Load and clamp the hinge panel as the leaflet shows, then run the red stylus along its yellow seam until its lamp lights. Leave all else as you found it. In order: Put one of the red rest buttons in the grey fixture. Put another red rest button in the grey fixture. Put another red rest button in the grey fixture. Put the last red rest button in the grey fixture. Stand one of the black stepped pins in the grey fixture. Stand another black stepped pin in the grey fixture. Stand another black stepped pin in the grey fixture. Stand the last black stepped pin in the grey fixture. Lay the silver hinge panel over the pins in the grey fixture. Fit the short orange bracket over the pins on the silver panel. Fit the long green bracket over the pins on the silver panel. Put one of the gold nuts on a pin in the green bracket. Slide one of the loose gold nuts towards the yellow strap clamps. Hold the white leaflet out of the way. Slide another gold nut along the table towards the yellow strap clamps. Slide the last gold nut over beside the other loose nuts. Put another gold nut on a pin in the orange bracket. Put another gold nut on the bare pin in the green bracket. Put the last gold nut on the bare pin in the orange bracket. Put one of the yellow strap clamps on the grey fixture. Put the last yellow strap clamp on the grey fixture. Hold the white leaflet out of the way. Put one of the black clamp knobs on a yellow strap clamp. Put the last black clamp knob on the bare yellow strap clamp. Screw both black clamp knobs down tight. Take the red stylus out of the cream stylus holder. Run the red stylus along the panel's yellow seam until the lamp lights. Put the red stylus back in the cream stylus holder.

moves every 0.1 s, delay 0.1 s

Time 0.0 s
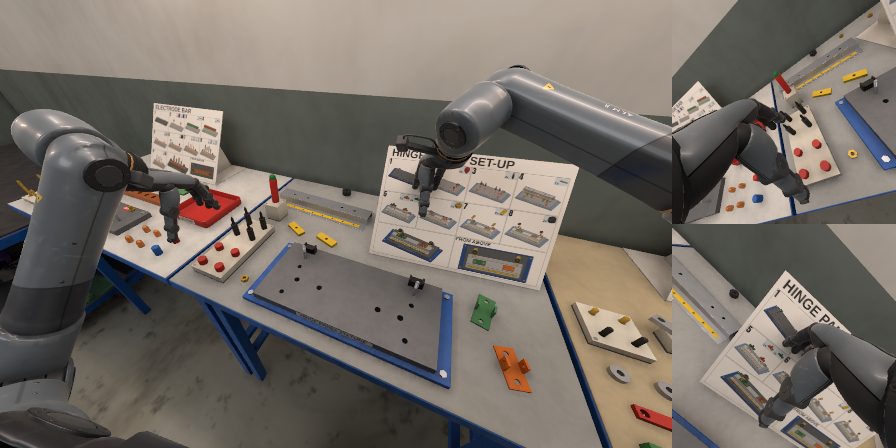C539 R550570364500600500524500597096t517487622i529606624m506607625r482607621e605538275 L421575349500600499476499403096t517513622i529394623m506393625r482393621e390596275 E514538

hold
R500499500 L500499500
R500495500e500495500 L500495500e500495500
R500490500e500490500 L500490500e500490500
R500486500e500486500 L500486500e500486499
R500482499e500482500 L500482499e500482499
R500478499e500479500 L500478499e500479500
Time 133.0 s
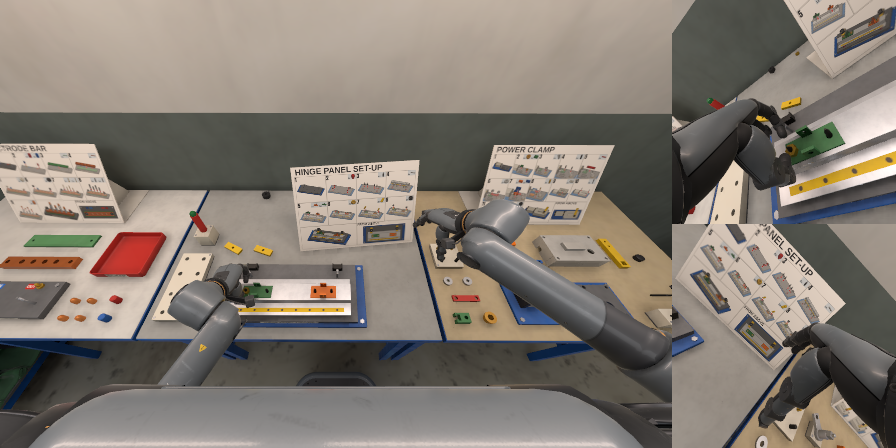C552 R565632339500600500475500597096t517487622i529606623m506607625r482607621e619586239 L432656314499600501516501401013t517475607i526434609m506456568r487459561e410608203 E500552

L502476537499509500500t501500500m500500505r500501504
L502482546499511500500
L502490550500512500500r500500502
L503496551500512500500
L503499552501513500500
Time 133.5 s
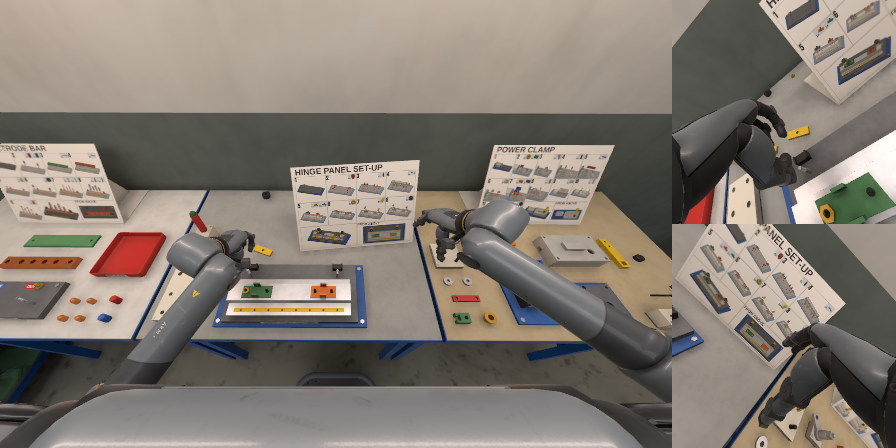C552 R565632339500600500475500597096t517487622i529606623m506607625r482607621e619586239 L433647336499600500497500400013t517475607i526433609m506457574r487460566e402611225 E500552

L503501551501513500500
L503507548501512500500
L502512542500510500500
L501514531500507500500
L501513519501505500500
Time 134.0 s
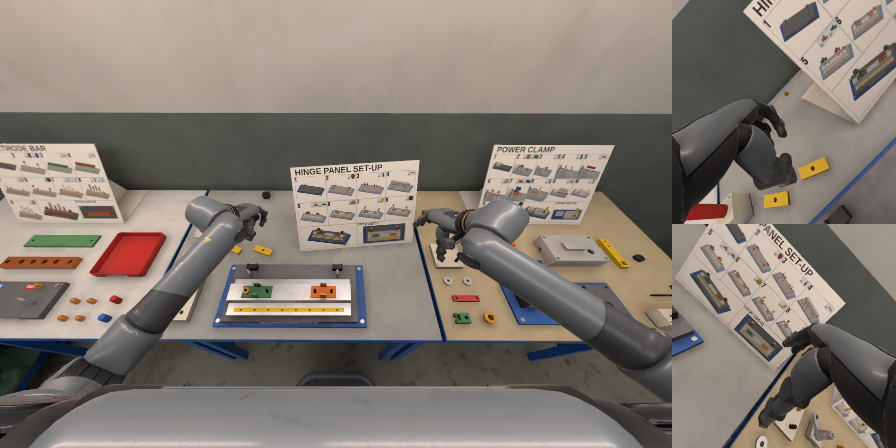C552 R565632339500600500475500597096t517487622i529606623m506607625r482607621e619586239 L435650361499600499476499403013t517475607i526433609m506457574r487460567e400610251 E500552

L501509508
hold
hold
L500500499
B501500500
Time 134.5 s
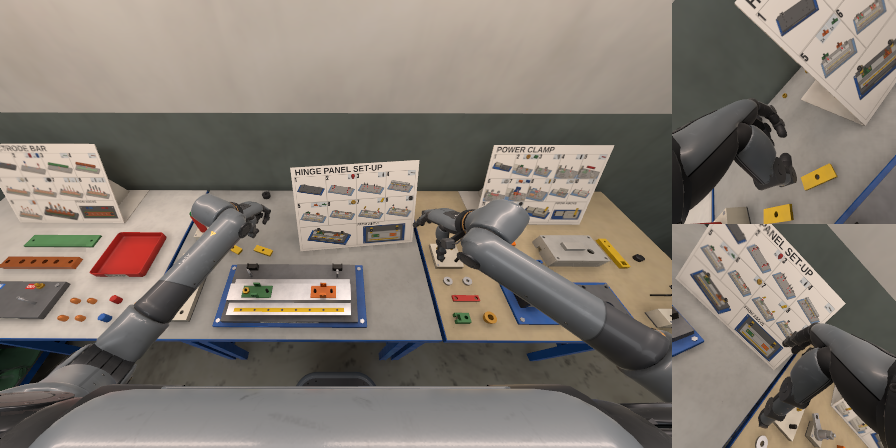C552 R565632339500600500475500597096t517487622i529606623m506607625r482607621e619586239 L435653364499600500473500404013t517475607i526433609m506457574r487460567e401609256 E500552

B510500500
B525500500
B538500499
B543500499
B538500499
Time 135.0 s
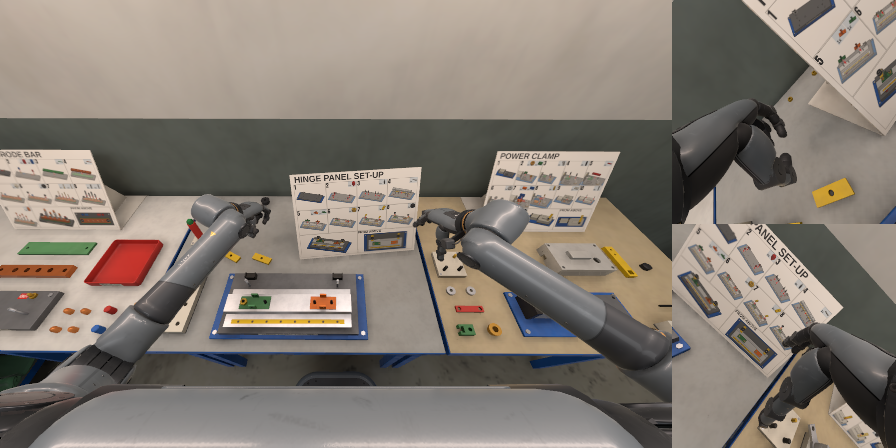C552 R565632340500600501475500597096t517487622i529606623m506607625r482607621e619586238 L435652365499600501473501404013t517475607i526433609m506457574r487460567e401610255 E500552

B525500499
hold
hold
hold
hold
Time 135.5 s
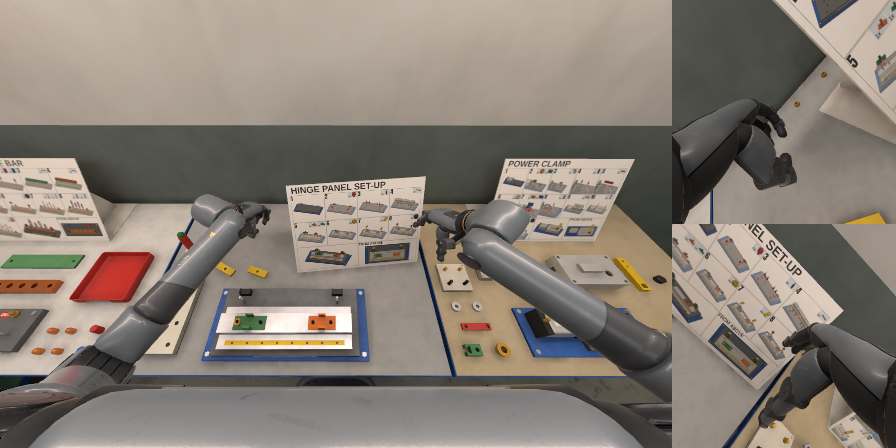C552 R565632339500600500475500597096t517487622i529606623m506607625r482607621e619586239 L435653364499600500473500404013t517475607i526433609m506457574r487460567e401609256 E500552

hold
hold
hold
hold
hold
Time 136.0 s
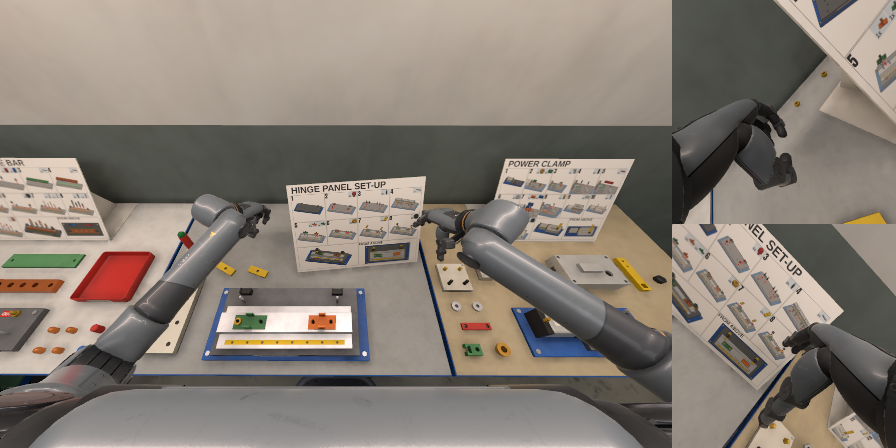C552 R565632339500600500475500597096t517487622i529606623m506607625r482607621e619586238 L435653364499600500473500404013t517475607i526433609m506457574r487460567e401609255 E500552

hold
R500503502 L500503502
R500509502e500508500 L500510502e500508500
R500517500e500517500 L500517500e500517500
R500522499e500522500 L500522499e500522500
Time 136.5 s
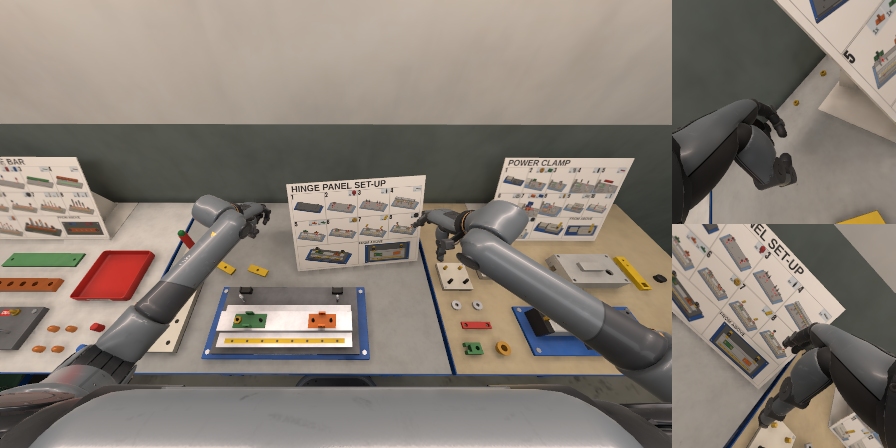C552 R565633339500600500475500597096t517487622i529606623m506607625r482607621e619585238 L435653364499600500473500404013t517475607i526433609m506457574r487460567e402608256 E500552

R500523499e500522500 L500522499e500522500
R500520500e500521500 L500520500e500521500
R500514501e501516500 L500514500e499517500
hold
L500500500
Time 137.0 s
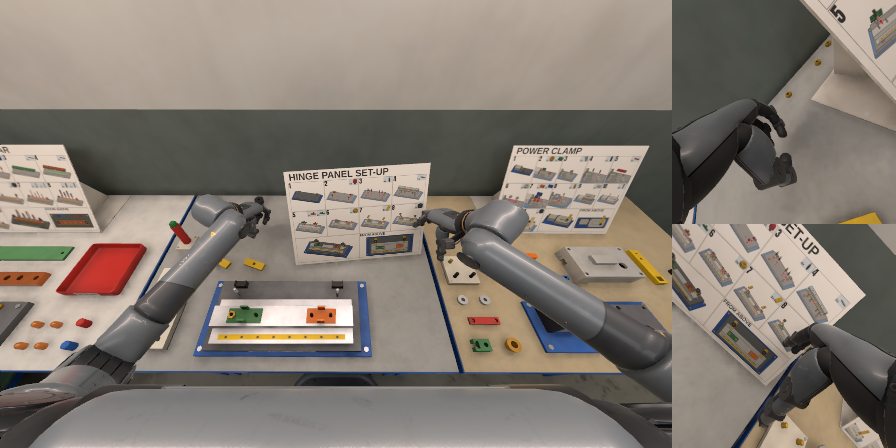C552 R565632339500600500475500597096t517487622i529606623m506607625r482607621e619585239 L435653364499600500473500404013t517475607i526433609m506457574r487460567e401609256 E500552

R500499499
hold
hold
L502500509499503500500t500504500i501495500
L505500518499507501500t500503500i500497500
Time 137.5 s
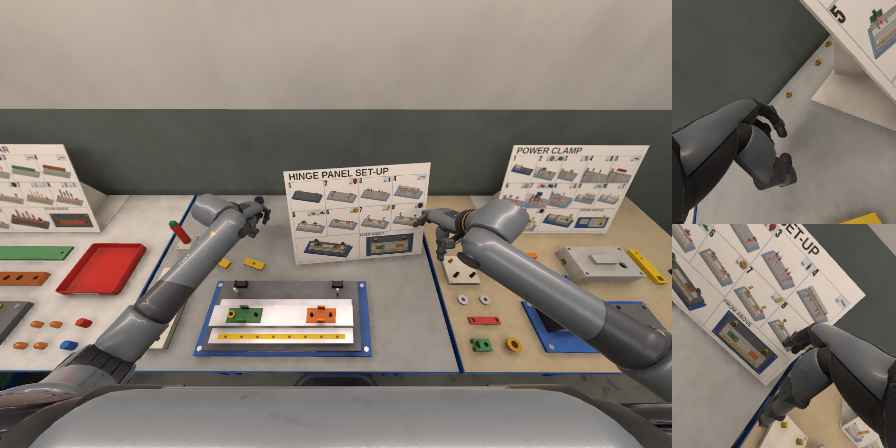C552 R565632339500600500475500597096t517487622i529606623m506607625r482607621e619586239 L435653364499600500473500404013t517475607i526433609m506457574r487460567e401609256 E500552

L507499527498511501500t500508500i501492500
L508500533498514501500t500511504i501489504
L510499539498515501500t499515511i501485511
L511500541497515501500t500515515i501486515
L510500539497514501500t500517512i501484511
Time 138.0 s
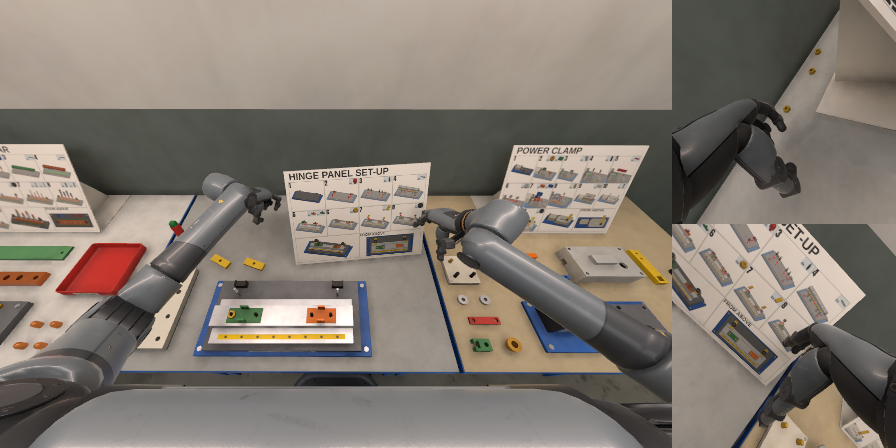C552 R565632339500600500475500597096t517487622i529606623m506607625r482607621e619586239 L440653381497600497451496413037t517490615i527416617m506457574r487460567e405603274 E500552

L508501534498513501500t500517505i501484504
L506502527499510500500t500515500i501486500
L505503519500507500500
L502503509
Lt500502499i500499500
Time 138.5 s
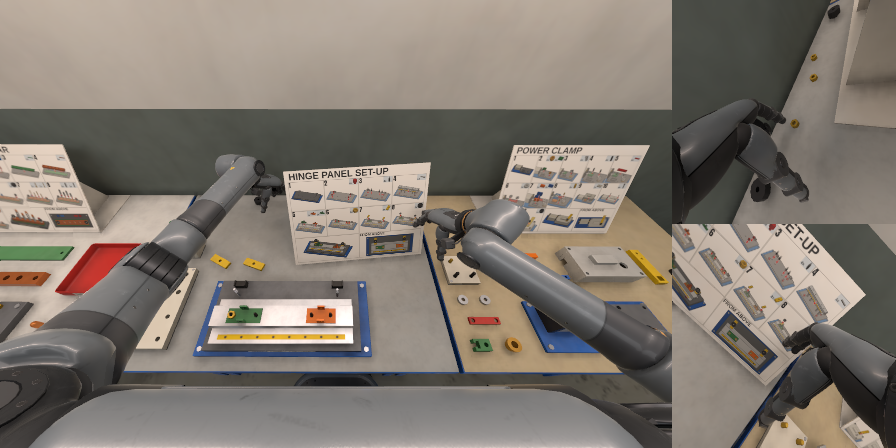C552 R565632339500600500475500597096t517487622i529606623m506607625r482607621e619586239 L444654396496600494435492424069t517511622i529395624m506457574r487460567e417593294 E500552

L499500500
Lt500501500
hold
hold
hold
R500497500 L501501499
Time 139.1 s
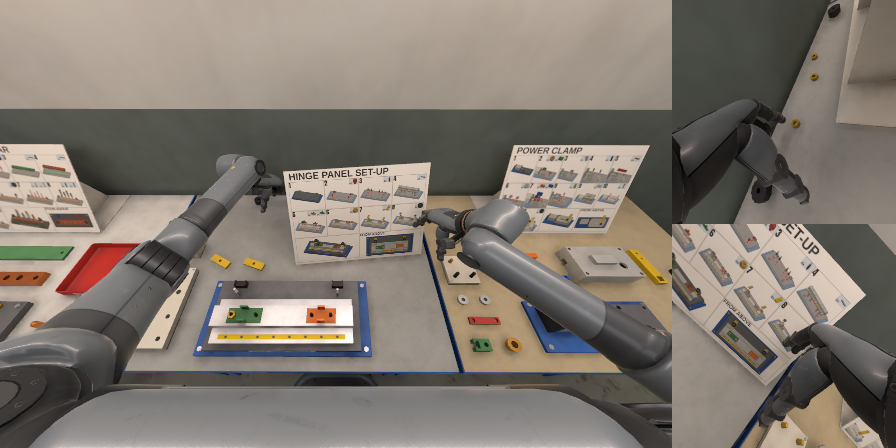C552 R565632339500600500475500597096t517487622i529606623m506607625r482607621e619586239 L444654396496600494436493424071t517513622i529395624m506457574r487460567e418592295 E500552

R500487500 L504507499
R500474500 L507514499
R500461500 L507515499
R500451500 L505513499499501500500
R500445500 L501512499
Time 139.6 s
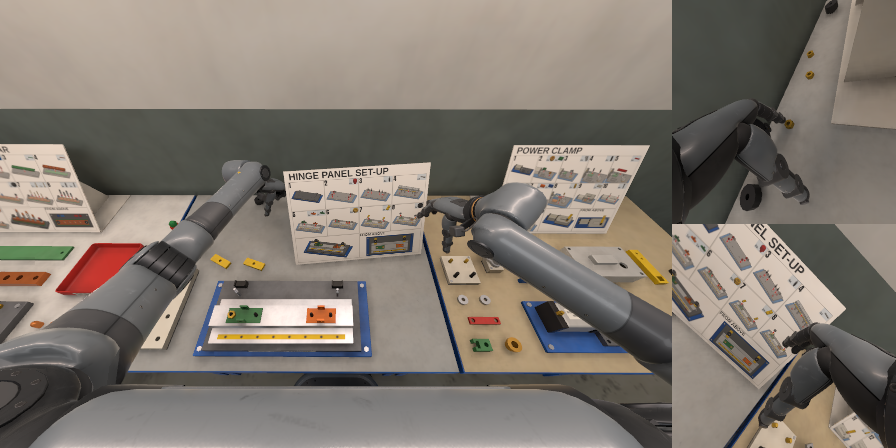C552 R565619339500600500475500597096t517487622i529606623m506607625r482607621e621582240 L446660395496600494435492424071t517513622i529395624m506457574r487460567e420594295 E500552

R498444501t500502501i500498501m500498500r500498500 L500510500
R493446505t500506502i500497501 L500506500
R486451512499500500500t500502501i500498501m500498500r500498500 L499505498
R476466522496501500500t500505501i499494501m500493500r501494500e489497552 L493504493
R467480530493501500500t500509500i499489500m500488500r501489500e479507563 L487504488
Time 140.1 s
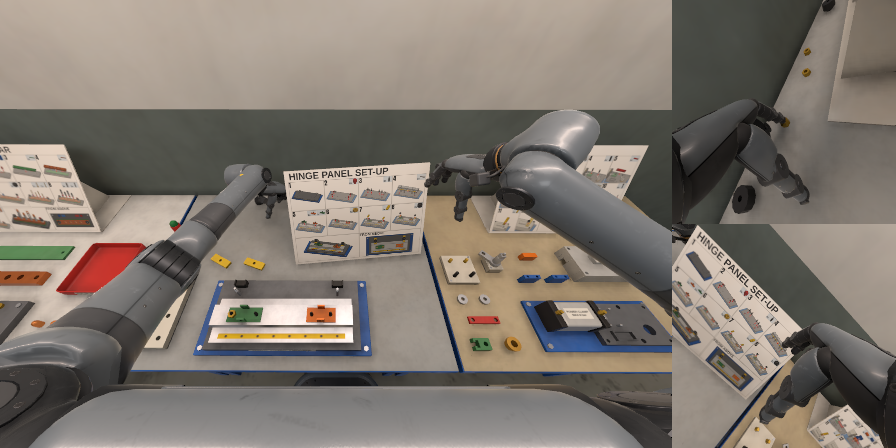C552 R561591343501600499475501597096t517491623i529604624m506605625r482605621e623572251 L446662396496600494435493424071t517513622i529394623m506457574r487460567e422594297 E500552

R460490535493501500500t500512501i499489500m500488500r501488500e471505566 L483504484
R456496537493501499500m500488500r501488500 L481503481i500503501
R454499536494501499500i499493499m500488500r501488500 L480503479
R454499536494501500500t500503498i499489500m500488500r501488500 L480503479i499505502
R456500537494501500500t500507499i499488500m500488500r501488500 L481503480
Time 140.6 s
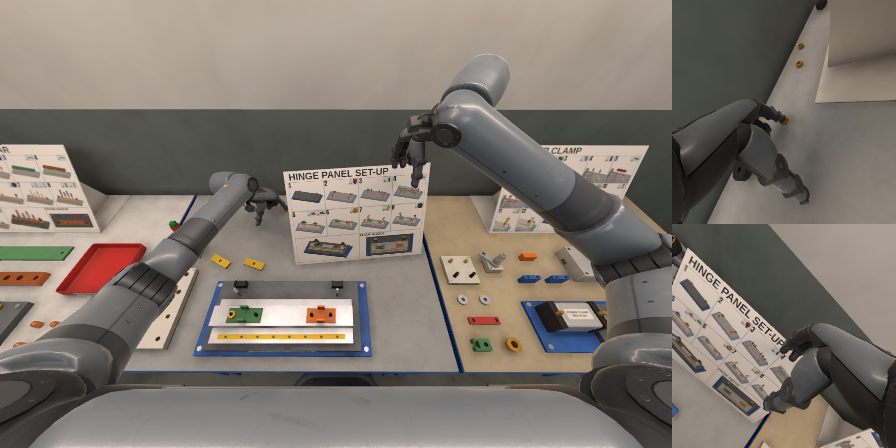C552 R539588360502599485477515596067t517503624i527588625m506586625r484586621e608573284 L438662387496600495435494424072t517513622i529392623m506457574r487460567e412598287 E500552

R456501538495501500500t500509500i499489500m500495500r500495500 L481503480i499506502
R458505537495501500500t500511500i500495500m500495500r500495500 L481503480
R460508534494501500500t500502500m500499500r500497500 L480503479
R471513525t500513499i499492499m500494499 L480503479i499505502
R483517514500500500500t499501500i500498500m500498500 L480503479499500501500
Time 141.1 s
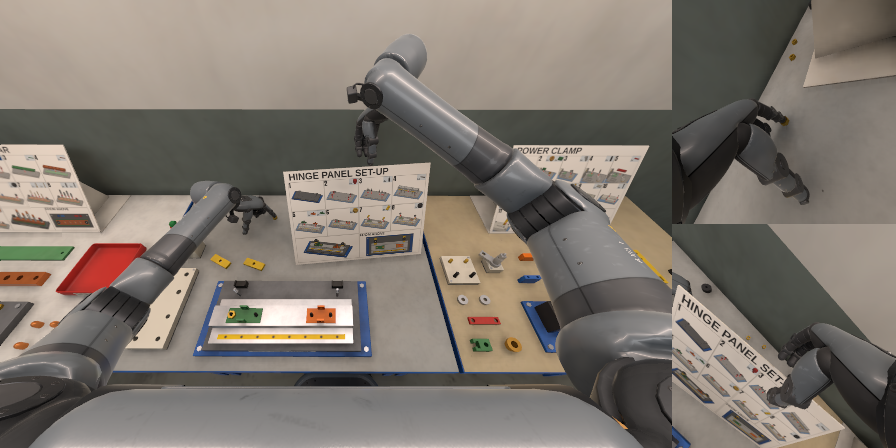C552 R517590378502596472479528594046t517513624i526576625m506577625r485576621e583568305 L428662377496600495435494424072t517513622i529394623m506457574r487460567e403600277 E500552

R495514506t500504500 L482503479i499506502
R500506502 L482503480
Rt500501500 L481503480
L481503480
L481504481
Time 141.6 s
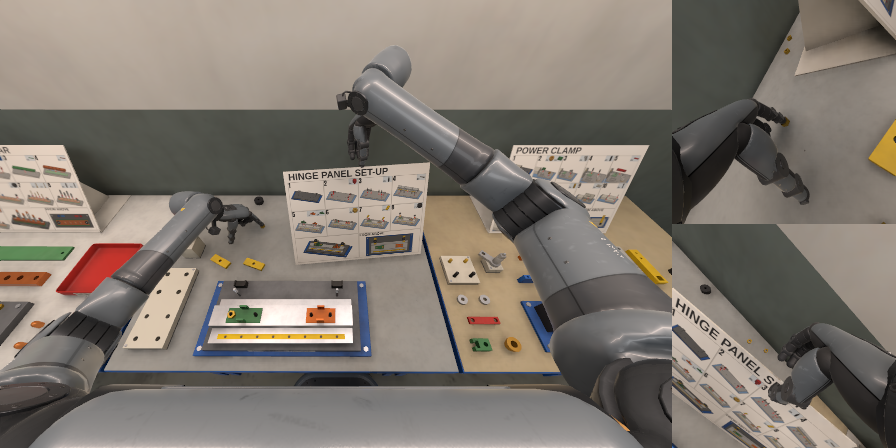C552 R515594381502596473479527594040t517518624i526574625m506574625r485575621e578569307 L418662367496600495435494424071t517513622i529395624m506457574r487460567e396600267 E500552

L483503483
L489496488
L495487494
L499480499i500502501
L500481499i500497499
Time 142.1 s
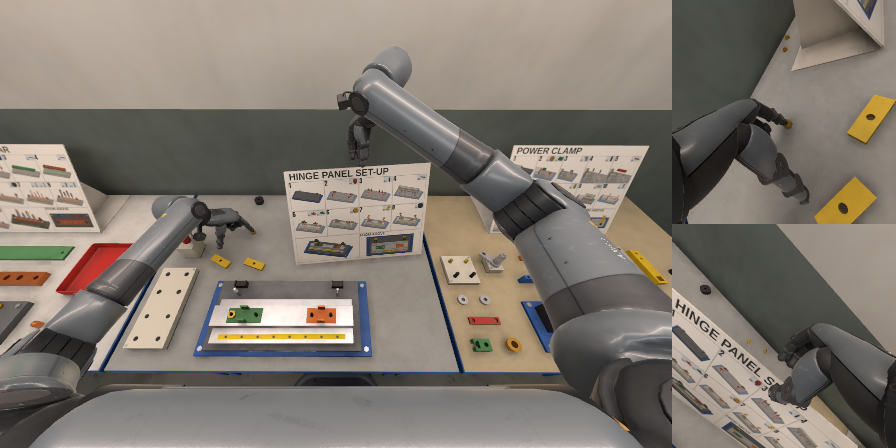C552 R515594381502596473479527594039t517518624i526574625m506574625r485575621e578569307 L413659361496600495435493424069t517513622i529399625m506457574r487460567e391599260 E500552

L500487500i500496499
hold
L500499500
hold
Li500499500
R501505497
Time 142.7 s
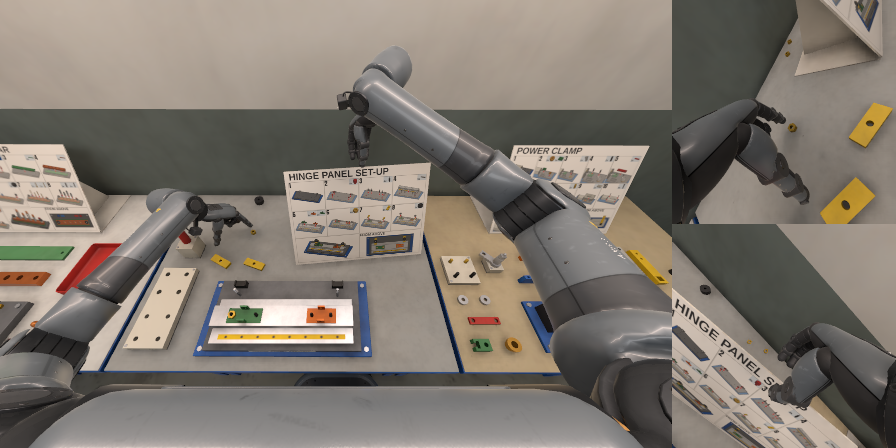C552 R515594381502596473479527594039t517518624i526574625m506574625r485575621e578569307 L413654361495600494435493424071t517513622i529395624m506457574r487460567e390597259 E500552

R502512494
R502518492499500500500
R502519493
R501518495
R500515496
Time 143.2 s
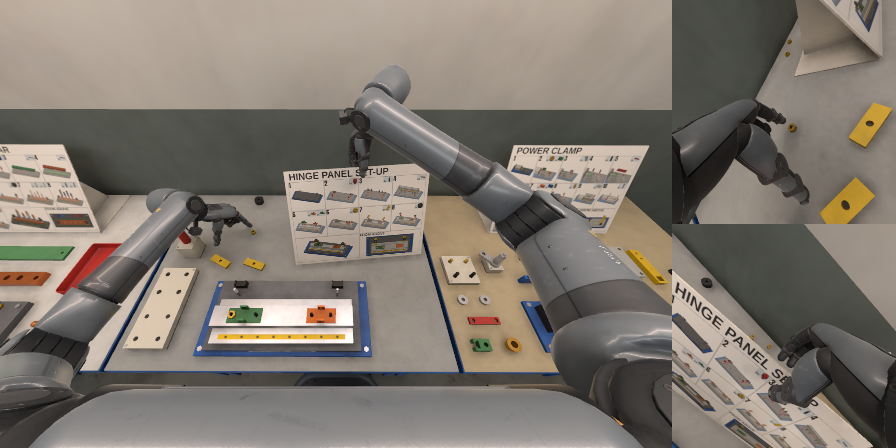C552 R516602378502596472479527594039t517518624i526574625m506574625r485575621e580573305 L413654361495600494435493424070t517513622i529396624m506457574r487460567e390597260 E500552

R500509497
R500503498
hold
Rt500502500i500498500m500498500r500498500
R500500500t500505500i499495500m500495500r500495500
Rt500505500i499495500r500495500
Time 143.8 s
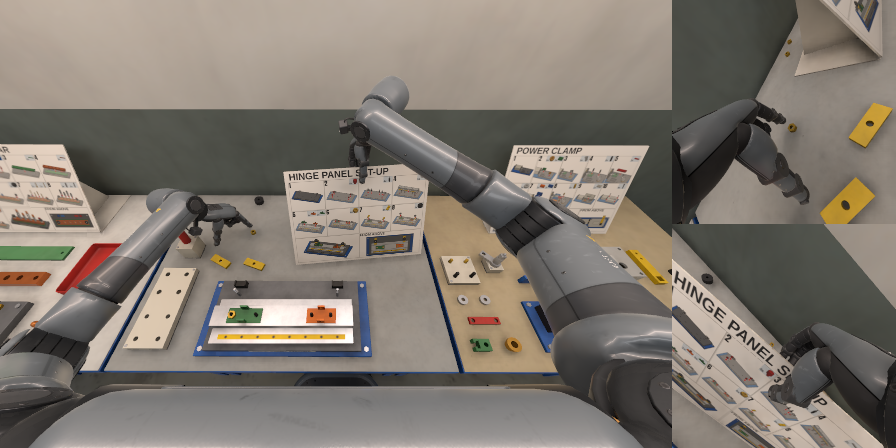C552 R516605377502596472479528594039t517519624i526574625m506574625r485575621e581575303 L413654361496600494435493424070t517513622i529396624m506457574r487460567e390597260 E500552

Rt500505500i499494500m500495500r500495500
Rt500505500i499494500m500495500r500495500
Rt500505500i499494500m500495500r500495500
Rt500505500i499494500m500495500r500495500
Rt500505500i499494500m500495500r500495500
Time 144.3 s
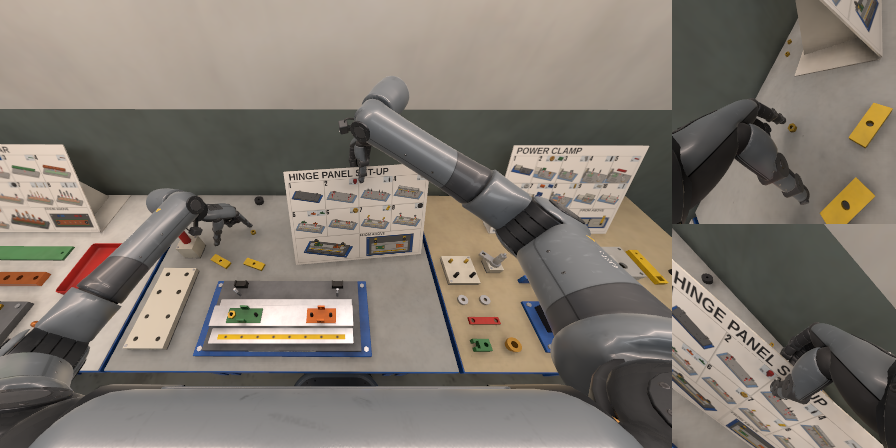C552 R516605377502596472479528594023t517526624i525565625m506566625r486567621e581575303 L413654361496600494435493424070t517513622i529396624m506457574r487460567e390597260 E500552

Rt500505500i499494500m500495500r500494500
Rt500505500i499494500m500495500r500494500
Rt500505500i499494500m500495500r501494500
Rt500505500i499493500m500495500r501494500
Rt500505500m500495500r501494500
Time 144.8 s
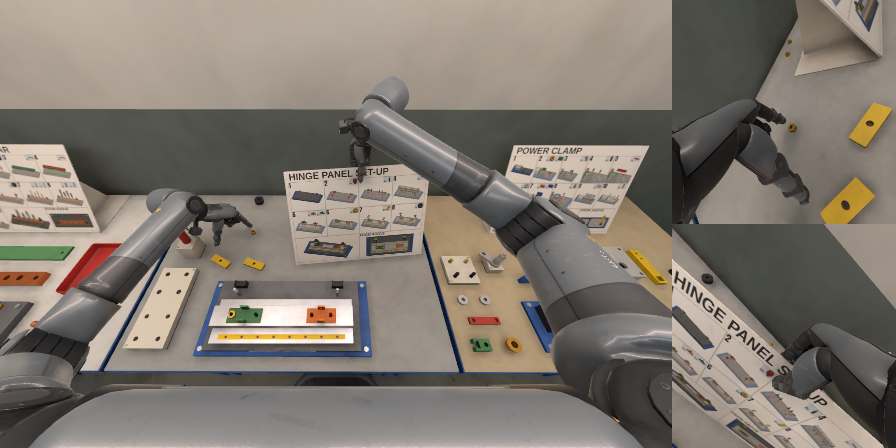C552 R516605377502596472479528594008t517533624i524556625m506559625r486558621e581575303 L413654361496600494435493424070t517513622i529396624m506457574r487460567e390597260 E500552

Rt500506500i500497499m500495500r500495500
Rt500504498i500494498m500499499r500494500
Rt502517494i499487495m500497498r501494500
Rt503529487i499482492m500495496
Rt505535483i498481491m500493496
